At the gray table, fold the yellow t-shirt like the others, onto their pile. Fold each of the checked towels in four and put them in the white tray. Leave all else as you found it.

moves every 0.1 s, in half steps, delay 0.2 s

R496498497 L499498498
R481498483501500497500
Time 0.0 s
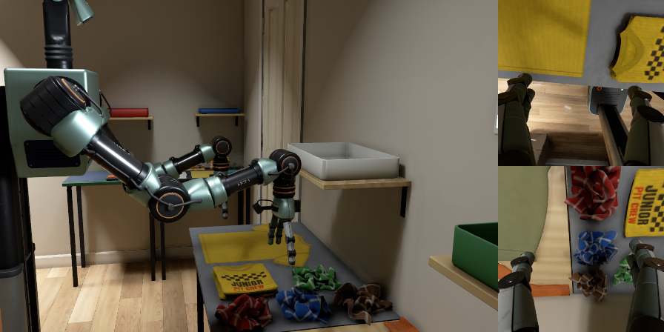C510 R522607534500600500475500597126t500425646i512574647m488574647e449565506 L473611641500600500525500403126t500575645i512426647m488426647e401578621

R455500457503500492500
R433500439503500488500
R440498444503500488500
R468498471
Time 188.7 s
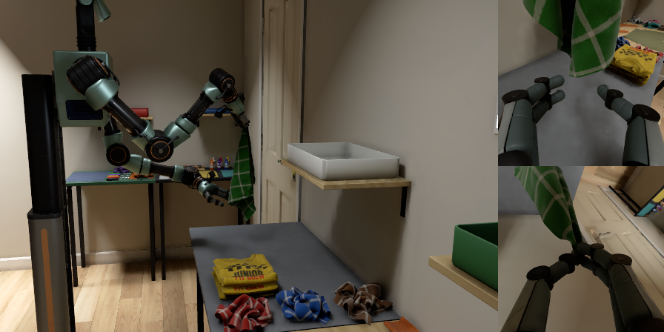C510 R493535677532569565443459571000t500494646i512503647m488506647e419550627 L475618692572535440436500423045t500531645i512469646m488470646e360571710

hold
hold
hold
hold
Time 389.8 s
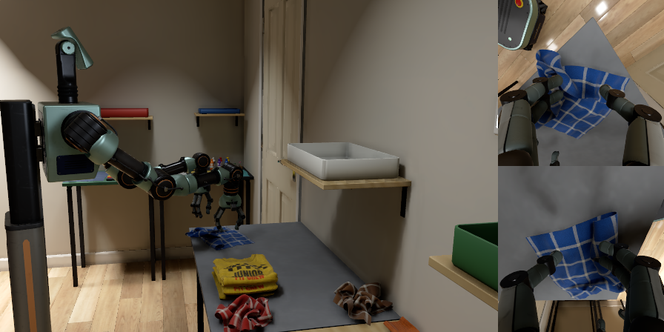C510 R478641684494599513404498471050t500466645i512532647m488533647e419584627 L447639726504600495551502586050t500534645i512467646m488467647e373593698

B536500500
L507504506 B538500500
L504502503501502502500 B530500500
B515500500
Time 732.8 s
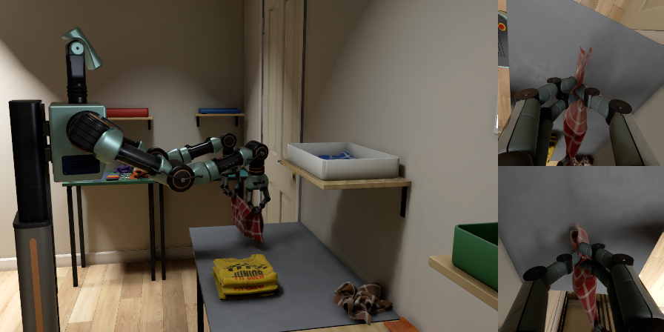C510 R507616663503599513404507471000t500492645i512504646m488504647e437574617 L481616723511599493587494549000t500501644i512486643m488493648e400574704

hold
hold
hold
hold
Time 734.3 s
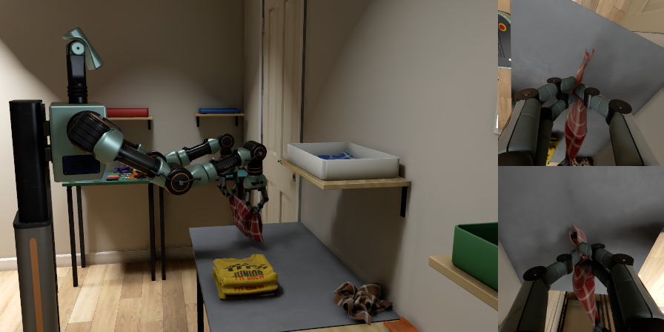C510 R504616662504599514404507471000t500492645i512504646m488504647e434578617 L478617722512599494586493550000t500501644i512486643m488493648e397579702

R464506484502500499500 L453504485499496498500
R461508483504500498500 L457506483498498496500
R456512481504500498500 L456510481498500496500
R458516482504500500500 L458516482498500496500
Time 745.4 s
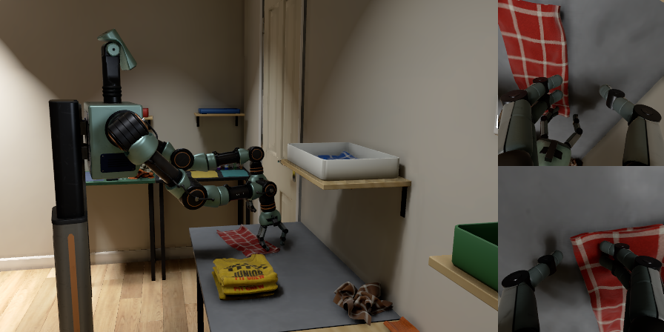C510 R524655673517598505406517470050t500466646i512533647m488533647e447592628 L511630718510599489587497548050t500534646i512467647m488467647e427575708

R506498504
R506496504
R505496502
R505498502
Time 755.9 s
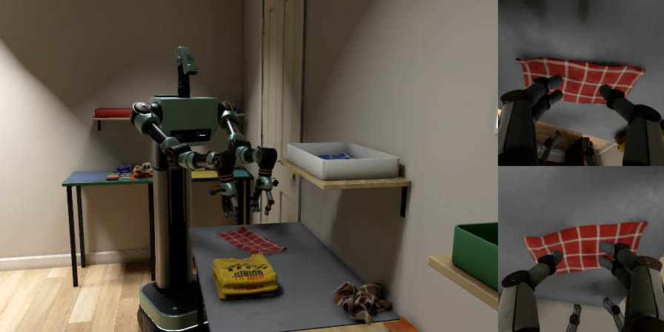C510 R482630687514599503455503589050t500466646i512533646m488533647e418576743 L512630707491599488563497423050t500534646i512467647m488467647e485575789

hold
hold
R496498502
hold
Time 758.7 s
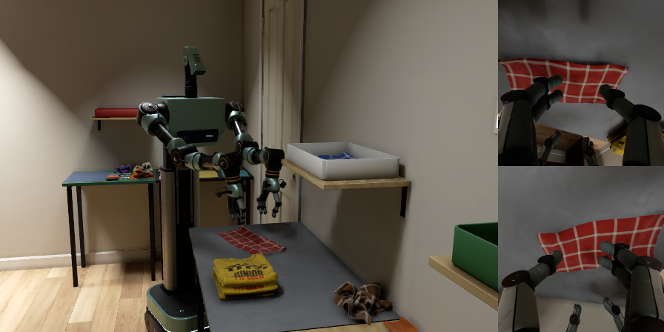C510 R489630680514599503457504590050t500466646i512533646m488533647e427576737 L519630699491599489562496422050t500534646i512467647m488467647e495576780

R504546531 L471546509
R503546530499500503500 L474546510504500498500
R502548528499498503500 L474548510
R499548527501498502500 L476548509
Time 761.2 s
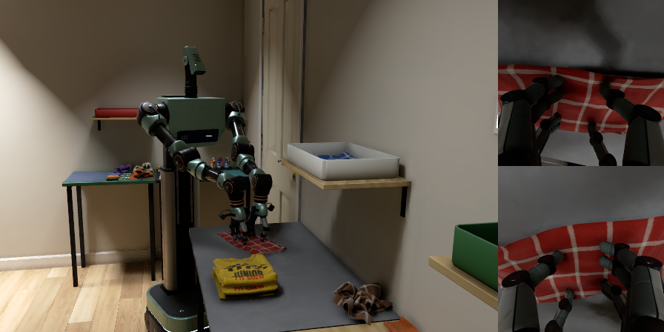C510 R490657692510599505455500589050t500466646i512533646m488533647e428581743 L508657703492599493562499421050t500534646i512467646m488467647e490579781

Ri500501501
hold
Rt500500499
hold
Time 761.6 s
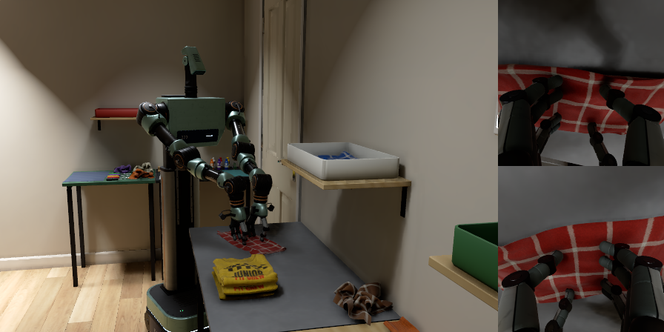C510 R490657692509599505455500589050t500466646i512533646m488533647e428580742 L507657703492599493562500421050t500534646i512467646m488467647e491578781

Ri500501501
hold
Rt500504500i500496500m500495500 Lt500495500i500504501m500505500
R499506503i500495500
Rt500504500m500495500 L499506503t500495500m500505500
Rt500504500m500495500 Lt500494500i500505500m500505500
R498504501t500504501i500496501m500495500 Lm500505500
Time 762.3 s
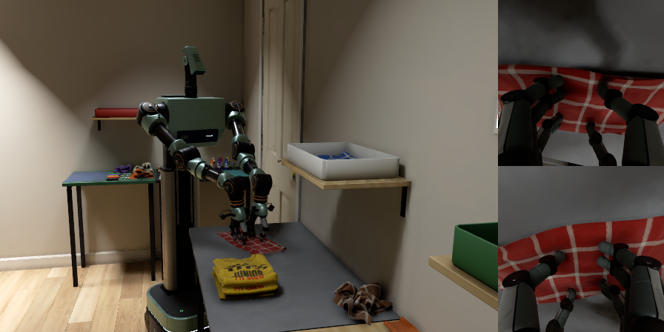C510 R490657692509599505455500589044t500469645i512531646m488529647e428579742 L507657703492599494562500421044t500531646i512468646m488471647e491578781

Rt500504500m500495500 Lt500494500m500505500
Rt500505500i500496500m500495500 Lt500494500i500504501m500505500
R498506501t500505500i500495500m500495500 L499506503500500500500t500494500m500505500
Rt500505500m500495500 Lt500494500i500504501m500505500
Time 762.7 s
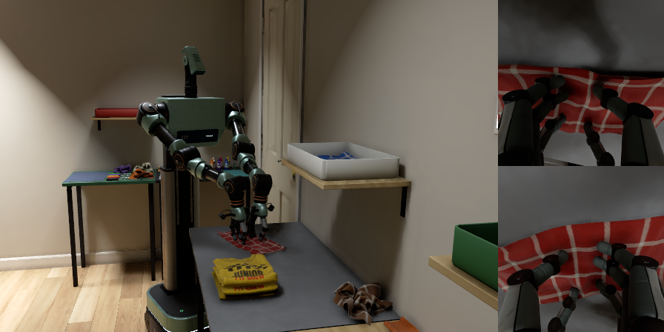C510 R490657692509599505455500589036t500474645i512529647m488524647e428579742 L507657703492599494562500421034t500524646i512470646m488476647e491578780

Rt500505500m500495500 L499508503t500494500i500504500m500505500
Rt500505500i500496500m500495500 Lt500494500i500505500m500505500
Rt500505500m500495500 Lt500494500m500505500
Rt500505500i500496501m500495500 Lt500494500m500505500
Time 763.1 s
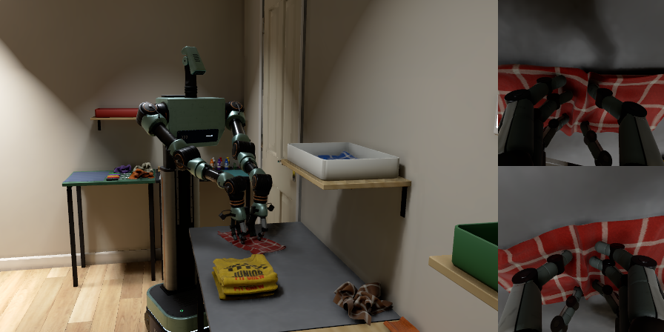C510 R490657692509599505455500589025t500480645i512527646m488518647e428579742 L507657703492599494562501422023t500517646i512473646m488482647e491577780

Rt500505500m500495500 Lt500494500i500504501m500505500
Rt500505500i500496501m500494500 Lt500494500m500505500
Rt500505500i500496500m500494499 Lt500494500i500504501m500505500
Rt500505500i500495500m500494499 Lt500494500i500504501m500505500
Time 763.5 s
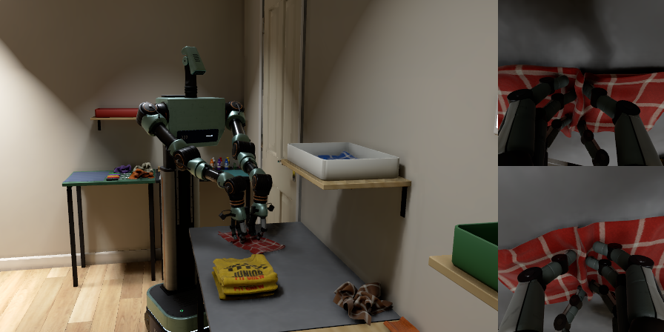C510 R490657692509599505455500589016t500486646i512524646m488513647e428579742 L507657703492599494562500422011t500510646i512476646m488488647e491577780

Rt500505500m500493500 Lt500494499i500505500m500506499
Rt500506500i500496501 L500508504i500505500m500507499
Rt500504499i500496501m500495499 L500508504t500498499i500505500m500503499
Rt500501499i500496500m500497498 Li500505500
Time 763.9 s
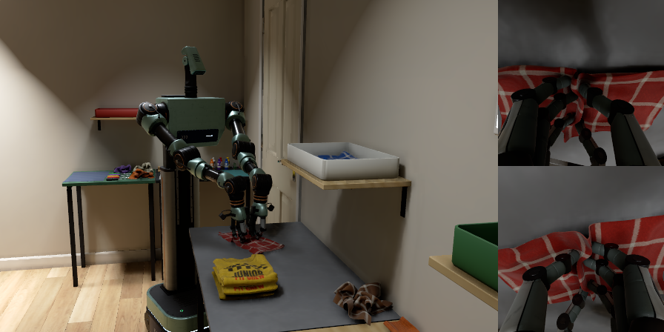C510 R490657692510599505455500589008t500489646i512519646m488511648e428579742 L507657703492599494562500422004t500506646i512479647m488489648e491577780

Ri500495500 Li500505500
Ri500495500 Li500505500
Lt500490495i500507498m500510496
Ri500496500 Lt500481489i500513495m500517492
Ri500496500 Lt500474484i500519492m500522489
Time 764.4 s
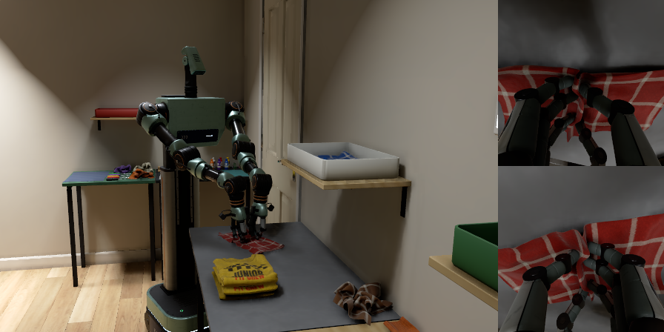C510 R490657692510599505455500589006t500489646i512515646m488510648e428580742 L507657703492599494562500422003t500506646i512482647m488490648e491577780

Ri500496500 Li500517493
hold
Ri500496501
L501508506
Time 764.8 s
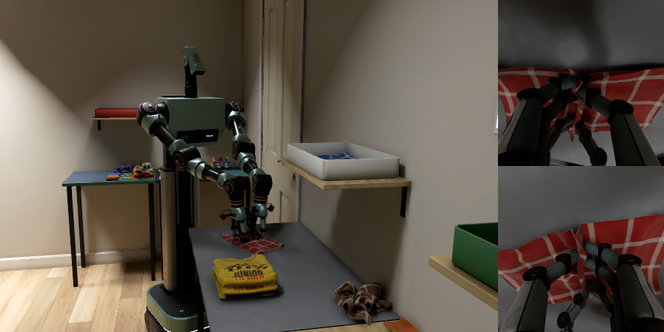C510 R491657692510599505455500589003t500490646i512511646m488509647e428580742 L507657703492599493562500422000t500503645i512486645m488491647e491577780

Rt500502499i500501500
Rt500512495i500494497m500491496
Rt500521490i500487494m500484493
Rt500526485i500482491m500480490
hold
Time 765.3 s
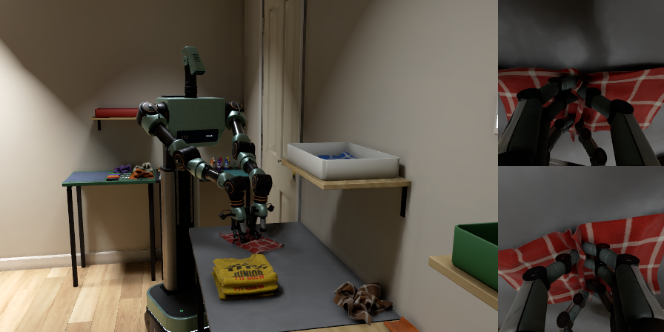C510 R491657692510599505455500589001t500491646i512509646m488508646e428580742 L507657703491599493562500422000t500503645i512486645m488491647e491577780

Ri500482492
hold
R496506500
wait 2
R494508501
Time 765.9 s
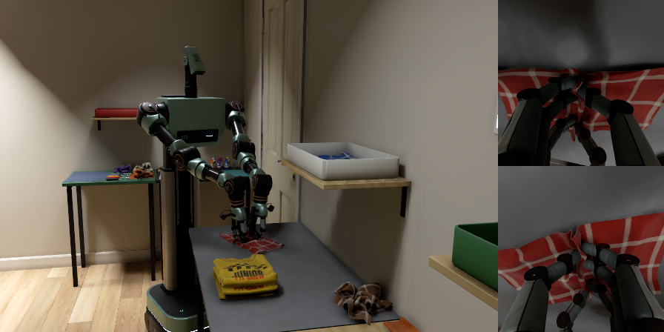C510 R491657692510599505455500589000t500492645i512509645m488507646e428579742 L507657703491599493562500422000t500503645i512486645m488491647e491577780

R494506501
hold
L501510506
hold
L501508506
hold
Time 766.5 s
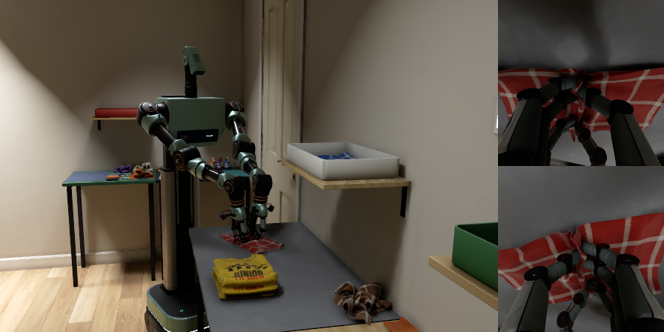C510 R491657692510599505455500589000t500492645i512509645m488507646e428579742 L507657702491599493562500422000t500503645i512486645m488491647e491576780

R494508501
L501506506
R494506501
L501508506
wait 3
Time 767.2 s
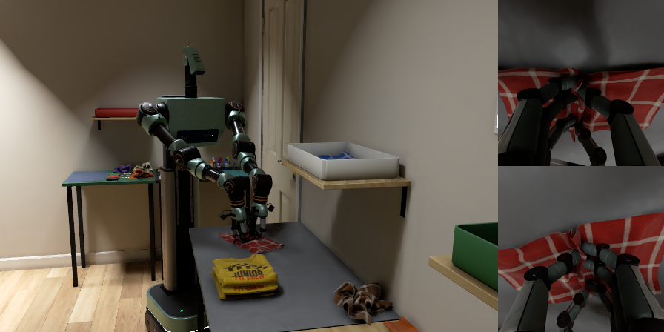C510 R491657692510599505455500589000t500492645i512509645m488507646e428579742 L507657702491599493562500422000t500503645i512486645m488491647e491576780

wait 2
R497488499 L499488503500500500500
R498468496502502499500 L500466500498498501500
R501452493 L500452496t500478486i500513494
R503446492 L502446495498500501500
R506446493 L503446492
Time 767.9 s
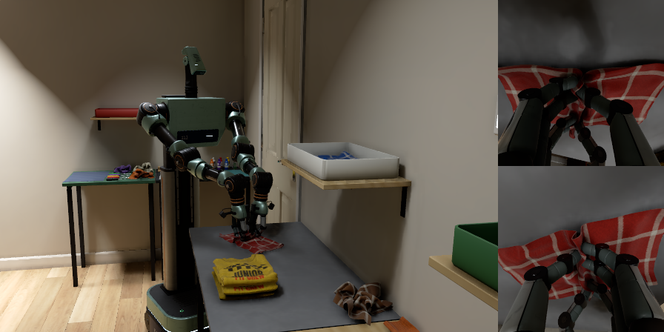C510 R491654691510599506456500590000t500492645i512508645m488507646e428580743 L508654702491599493563500422000t500502644i512488645m488490647e490579781

R509448491 L506446490
R508452489502500499500m500482491 L506450490
R506452490 L506450488
R506450490 L504450489
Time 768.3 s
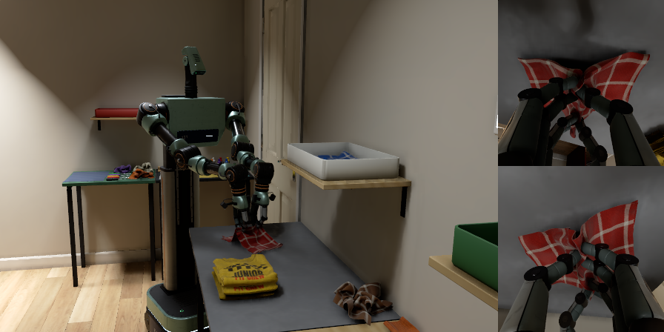C510 R493643689511599505456500590000t500492645i512508645m488506646e429578742 L509643699491599492562500422000t500502644i512488645m488491647e490578780

R506448493 L505448491
R506448493 L506450493
R506448493499500498500 L506448493498500501500
R506448493 L506450493
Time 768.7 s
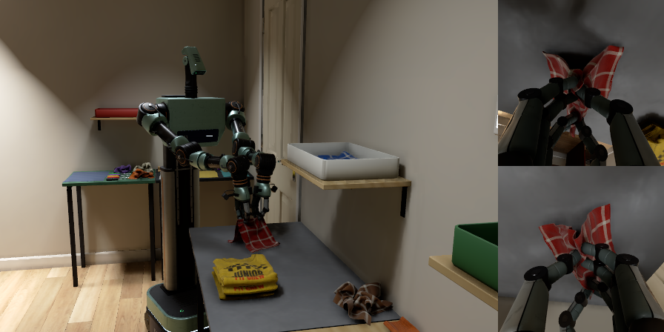C510 R494633687511599506456499590000t500492645i512508645m488506646e430574739 L510633697491599492562500422000t500502644i512488645m488491647e491573778

R505448491 L506448493
R506448493497500499500 L504448494499500498500
R506450493 L504448494497500499500
R504450494 L504448494497500499500
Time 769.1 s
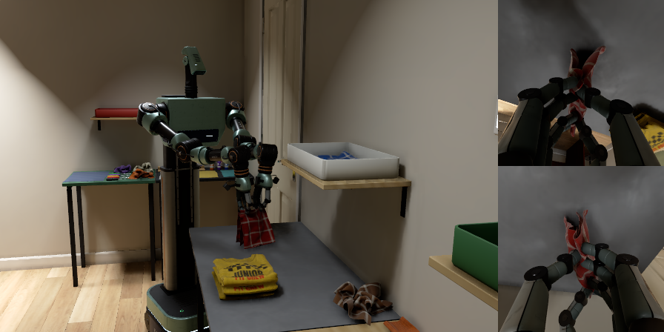C510 R496623684512599506456500590000t500492645i512508645m488506646e432570737 L511623694490599491563499422000t500502644i512488645m488491647e492569776

R503448492499500498500 L506448495497500499500
R502450495497500499500 L506450495
R504450494497500499500 L505452496497500499500
R501468497 L502468499
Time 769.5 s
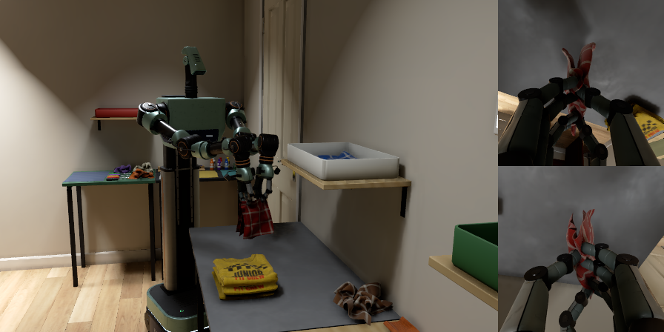C510 R497613682513599504456502590000t500492645i512508645m488506646e433565736 L513613692491599490563498422000t500502644i512488645m488491647e493565774

hold
hold
hold
hold
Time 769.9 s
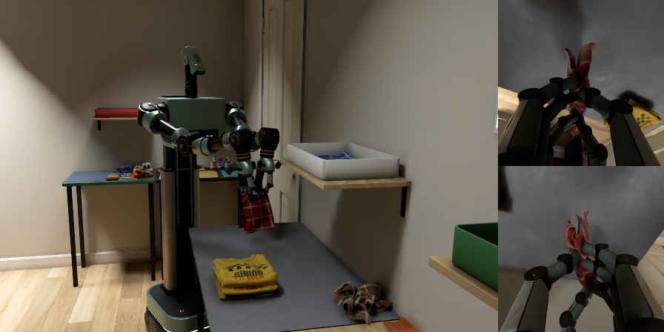C510 R498607681513599503456503590000t500492645i512508645m488506646e434562734 L513607692491599489563497422000t500502644i512488645m488491647e494562773

hold
L497500504
hold
hold
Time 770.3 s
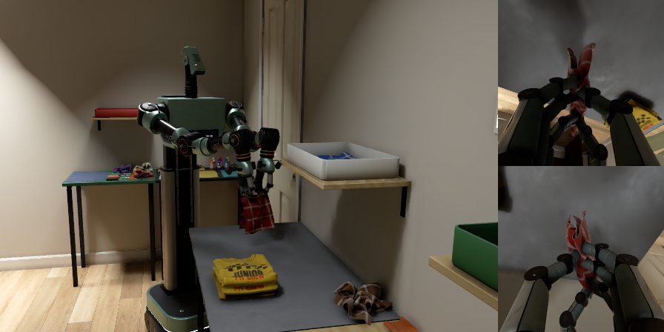C510 R498608681513599503456503590000t500492645i512508645m488506646e434562734 L513607691491599489563497422000t500502644i512488645m488491647e494562773

hold
hold
hold
hold
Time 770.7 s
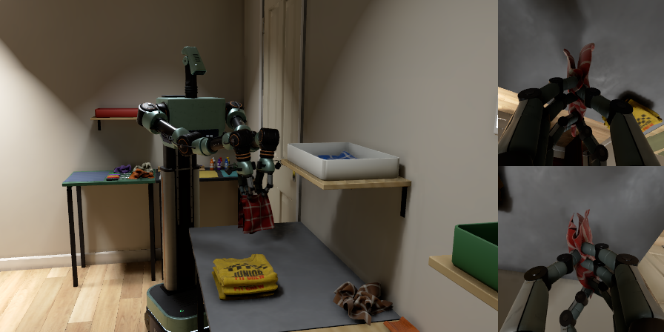C510 R498608681513599503456503590000t500492645i512508645m488506646e434562734 L513608691491599489563497422000t500502644i512488645m488491647e494562773

hold
hold
hold
hold
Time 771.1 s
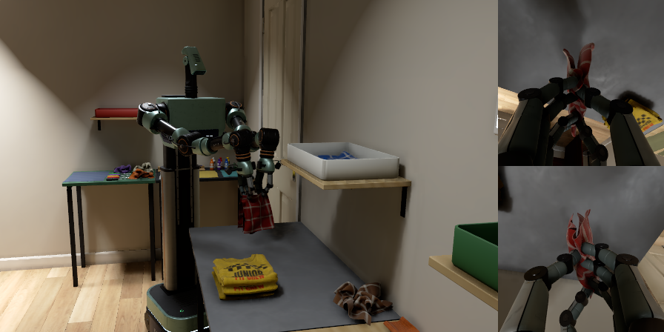C510 R498608681513599503456503590000t500492645i512508645m488506646e434562734 L513608691491599489563497422000t500502644i512488645m488491647e494562773

hold
hold
hold
hold
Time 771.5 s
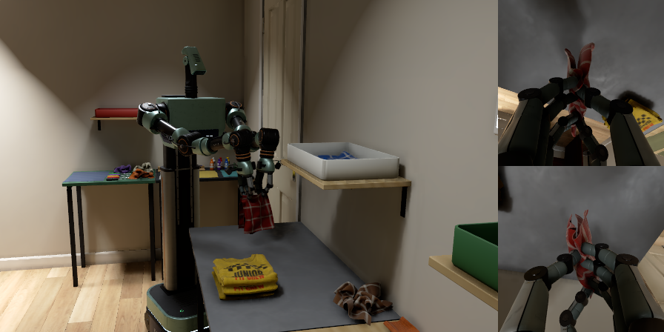C510 R498608681513599503456503590000t500492645i512508645m488506646e434562734 L513608691491599489563497422000t500502644i512488645m488491647e494562773

hold
hold
hold
hold
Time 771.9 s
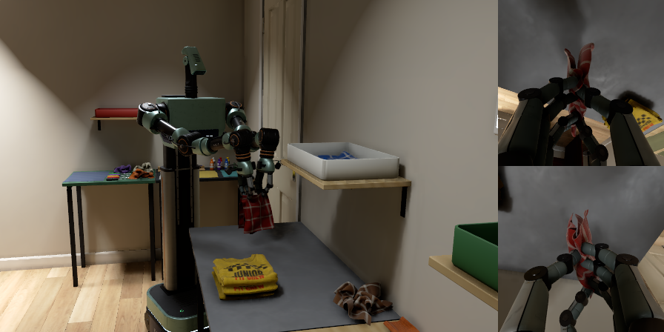C510 R498608681513599503456503590000t500492645i512508645m488506646e434562734 L513608691491599489563497422000t500502644i512488645m488491647e494562773

hold
hold
R500468500498500496500 L502468499499500498500
R503440496 L505440496497500499500
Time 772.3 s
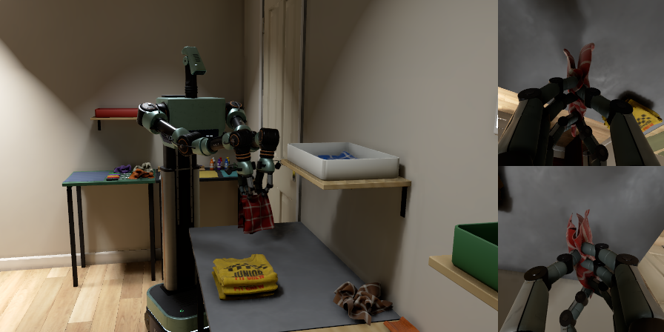C510 R498608681513599503456503590000t500492645i512508645m488506646e434562734 L513608691491599489563497422000t500502644i512488645m488491647e494562773

R504422494496500495500 L506420493495500498500
R505424496496500497500 L505424496
R505424496496500497500 L504424494496500497500
R505424496496500495500 L504424494496500497500
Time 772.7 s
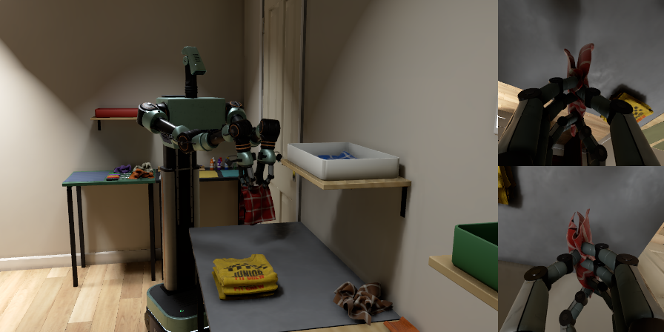C510 R499596680515599501456506590000t500492645i512508645m488506646e434559733 L514596690492599487563494422000t500502644i512488645m488491647e495558772

R502426495496500495500 L504426494495500498500
R502428495496500495500 L505426496495500498500
R502426495494500496500 L503426496494500496500
R501430497 L503428496494500496500
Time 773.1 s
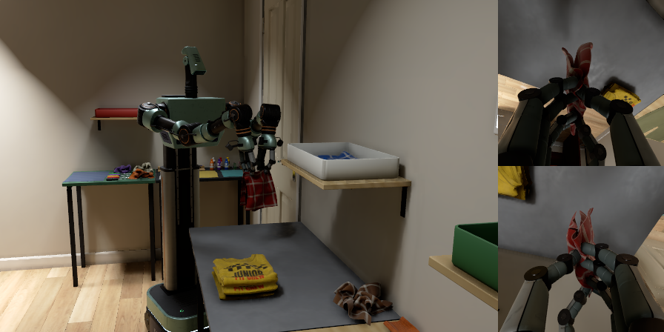C510 R500581678518598499456509589000t500492645i512507645m488506646e435551732 L515581688494599484563491422000t500502644i512488645m488491647e496549770

R500456500497500499500 L500456500
R498482501499500498500
hold
hold
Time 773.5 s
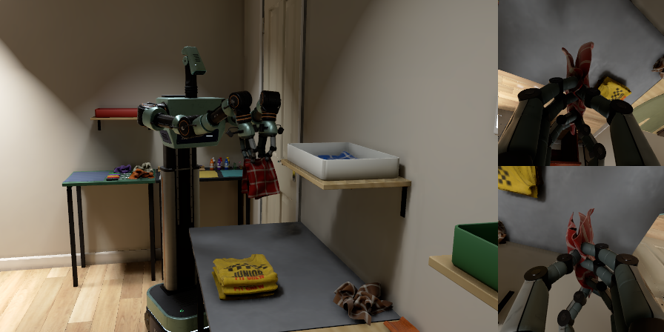C510 R501570677519598496456512589000t500492645i512507645m488506646e436543730 L516570686495598481562488423000t500502644i512488645m488491647e497540769

R497498504
R497494504 L498494505
R498486505e499482498 L498486505e500482500
R497476504e499472498 L498476505e502472499
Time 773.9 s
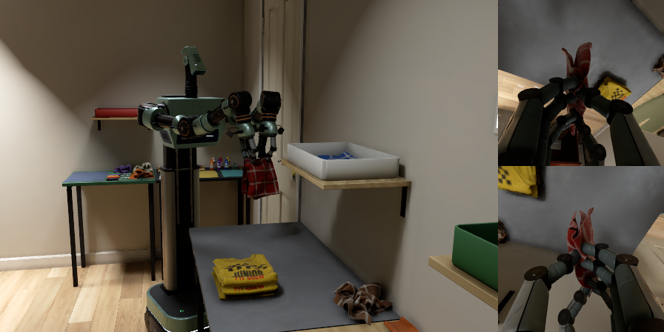C510 R501570677520598496457512589000t500492645i512507645m488506646e436543730 L516570686495598481562488423000t500502644i512488645m488491647e497540769

R497464504e499462498 L498466505e500462500
R495456504e499454498 L498456505e502454499
R497448504e499446498 L497448504e502444499
R497456504e499452498 L498456505e502450499
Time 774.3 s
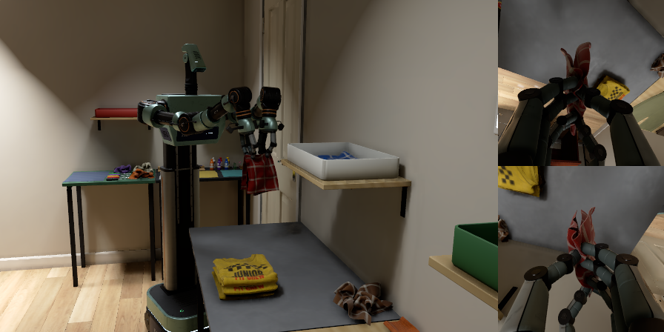C510 R501565677520598496457512589000t500492645i512507645m488506646e436539730 L516565686495598481562488423000t500502644i512488645m488491647e497537769

R497462504e499454498 L498462505e502456499
R497464504e499456498 L498462505e500456500
R497458504e499452498 L497458504e502452499
R497462504e499456498 L497462504e500454500
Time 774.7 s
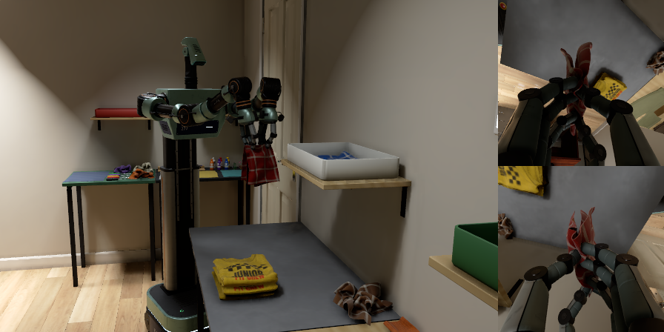C510 R501556677520598496457512589000t500492645i512507645m488506646e436530730 L516556686495598481562488423000t500502644i512488645m488491647e497528769

R495460504e499456498 L498460505e502454499
R497460504e499454498 L498460505e500454500
R497454504e499450498 L498454505e503450501
R497464504e499458498 L498464505e502458499
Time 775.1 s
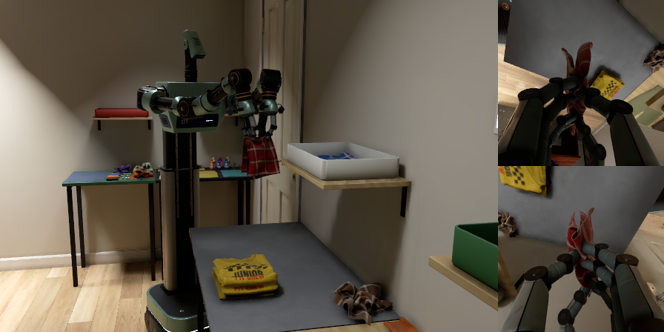C510 R501547677520598496457512589000t500492645i512507645m488506646e436522730 L516547686495598481562488423000t500502644i512488645m488491647e497519769

R497468504e497462499 L498468505e500462500
R497464504e499458498 L498464505e500456500
R497456504e499452498 L498458505e502452499
R496458506e499454498 L498458505e502454499
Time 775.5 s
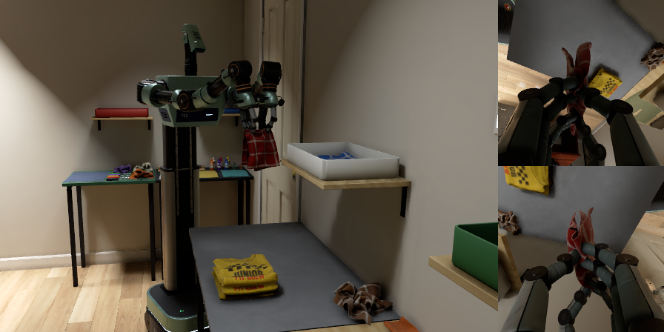C510 R501540677520598496457512589000t500492645i512507645m488506646e436514730 L516540686495598481562488423000t500502644i512488645m488491647e497512769

R496464506e499458498 L498464505e502458499
R497466504e499458498 L498464505e502458499
R497464504e499458498 L498464505e502458499
R497466504e499460498 L498466505e502460499
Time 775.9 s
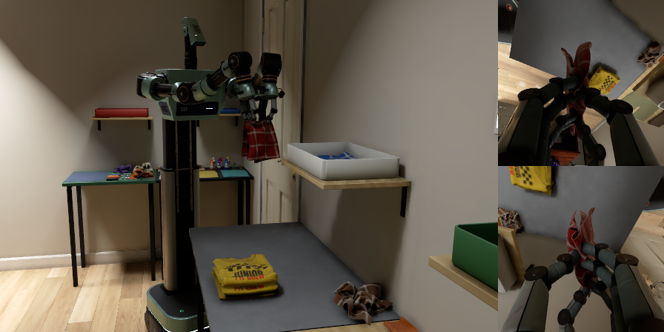C510 R501532677520598496457512589000t500492645i512507645m488506646e436507730 L516532686495598481562488423000t500502644i512488645m488491647e497504769

R497466504e499460498 L498468505e502460499
R495468504e499460498 L498468505e502460499
R495460504e499454498 L498460505e502452499
R497456504e499450498 L497454504e500448500
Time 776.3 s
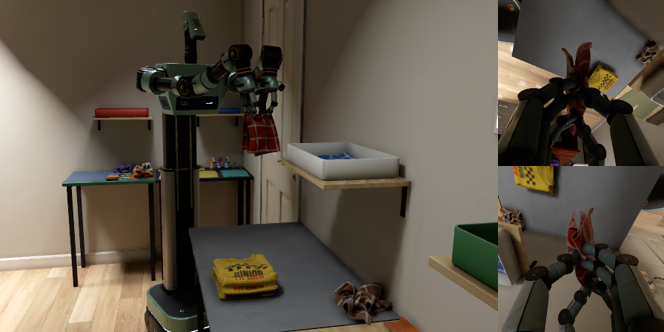C510 R501525677520598496457512589000t500492645i512507645m488506646e436500730 L516525686495598481562488423000t500502644i512488645m488491647e497497769

R497458504e499452498 L495460504e502454499
R495466504e499460498 L496466506e502460499
R495470504e499462498 L498470505e500464500
R497476504e500466500 L498476505e501468502
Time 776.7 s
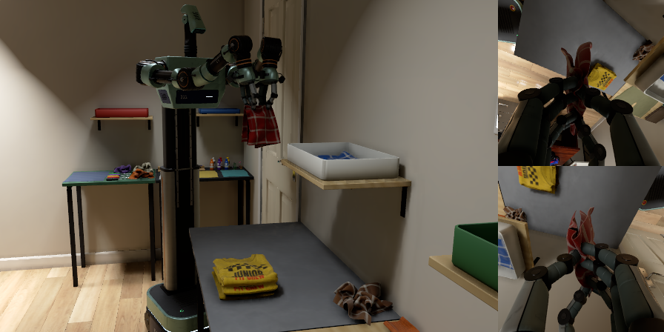C510 R501517677520598496457512589000t500492645i512507645m488506646e436492730 L516518686495598481562488423000t500502644i512488645m488491647e497489769

L498488505
hold
hold
hold
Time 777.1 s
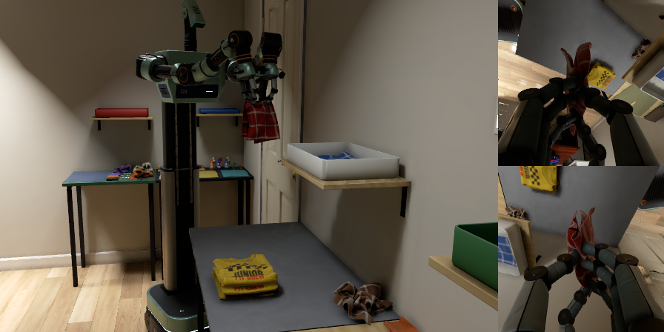C510 R501514677520598496457512589000t500492645i512507645m488506646e436487730 L516514686495598481562488423000t500502644i512488645m488491647e497484769

hold
hold
hold
hold
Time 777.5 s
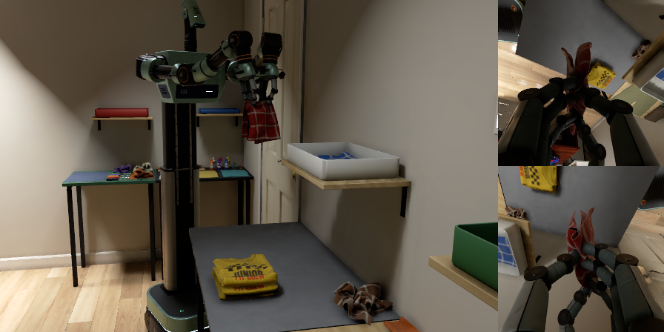C510 R501514677520598496457512589000t500492645i512507645m488506646e436487730 L516514686495598481562488423000t500502644i512488645m488491647e497484769

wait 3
B499498502
B496491509
R495496504 B491480519
B485467531
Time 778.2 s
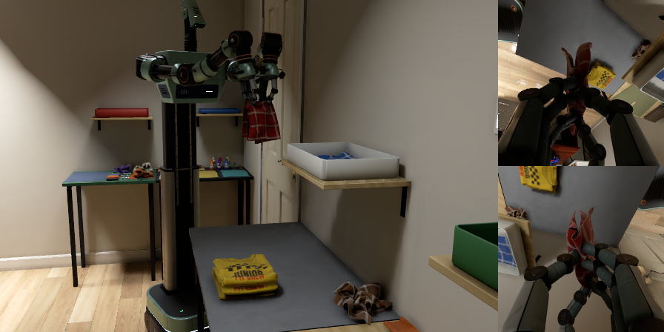C510 R502514677520598496456512589000t500492645i512507645m488506646e436487730 L517514686495598481563488423000t500502644i512488645m488491647e497484769

B480457540
B477448548
B475443553
B474440556
